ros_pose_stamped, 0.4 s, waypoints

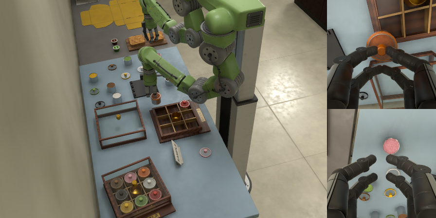R 215 -556 158, 0 0 -100, -33 94 0, 15, tips 19 -16 147, 18 16 147, -18 15 147, -18 -15 147. L 325 -74 146, 0 -1 -100, 23 97 -1, 9, tips 19 12 145, 18 -12 146, -18 -3 142, -18 6 143. Base. Camera 531 1320 1408, -13 -70 -70, -97 25 -7
right_pose: {position: {x: 0.2151, y: -0.5559, z: 0.1583}, orientation: {x: 0.170, y: -0.985, z: -0.001, w: 0.001}}
right_gripper: {position: 0.0153}
right_thumb: {thumb_x: 0.0188, thumb_y: -0.0156, thumb_z: 0.1468}
right_index: {index_x: 0.0184, index_y: 0.0156, index_z: 0.1469}
right_middle: {middle_x: -0.0184, middle_y: 0.0155, middle_z: 0.1468}
right_ring: {ring_x: -0.0184, ring_y: -0.0155, ring_z: 0.1468}
left_pose: {position: {x: 0.3250, y: -0.0744, z: 0.1459}, orientation: {x: 0.114, y: 0.993, z: -0.007, w: 0.002}}
left_gripper: {position: 0.0085}
left_thumb: {thumb_x: 0.0190, thumb_y: 0.0121, thumb_z: 0.1451}
left_index: {index_x: 0.0184, index_y: -0.0124, index_z: 0.1455}
left_middle: {middle_x: -0.0184, middle_y: -0.0033, middle_z: 0.1421}
left_ring: {ring_x: -0.0184, ring_y: 0.0059, ring_z: 0.1426}
base: {forward: 0.0000, left: 0.0000, turn_left: 0.000}

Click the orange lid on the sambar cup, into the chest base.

right_pose: {position: {x: 0.2152, y: -0.5560, z: 0.1583}, orientation: {x: 0.170, y: -0.985, z: -0.001, w: 0.001}}
right_gripper: {position: 0.0152}
right_thumb: {thumb_x: 0.0188, thumb_y: -0.0157, thumb_z: 0.1469}
right_index: {index_x: 0.0184, index_y: 0.0155, index_z: 0.1469}
right_middle: {middle_x: -0.0184, middle_y: 0.0154, middle_z: 0.1468}
right_ring: {ring_x: -0.0184, ring_y: -0.0154, ring_z: 0.1468}
left_pose: {position: {x: 0.3084, y: -0.0425, z: 0.1465}, orientation: {x: 0.114, y: 0.994, z: -0.002, w: -0.003}}
left_gripper: {position: 0.0000}
left_thumb: {thumb_x: 0.0188, thumb_y: -0.0187, thumb_z: 0.1261}
left_index: {index_x: 0.0184, index_y: 0.0316, index_z: 0.1143}
left_middle: {middle_x: -0.0184, middle_y: 0.0295, middle_z: 0.1172}
left_ring: {ring_x: -0.0184, ring_y: -0.0281, ring_z: 0.1177}
base: {forward: -0.0001, left: 0.0001, turn_left: 0.000}
